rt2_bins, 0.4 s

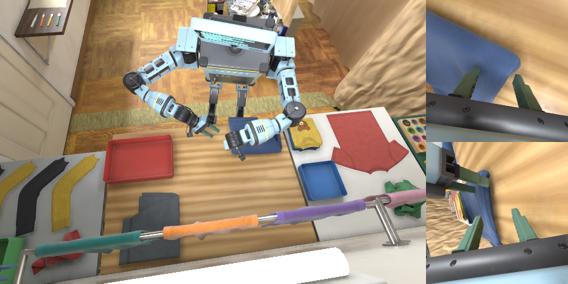R 447 -61 839, 13 83 -55, 16 -56 -81, 51. L 499 67 817, -31 13 -94, 26 -94 -22, 59. Base. Camera 982 -28 1835, -43 -3 -90, -11 99 2

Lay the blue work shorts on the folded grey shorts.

0 128 128 128 128 128 128 138 128 128 116 128 128 128 118 128 128 128
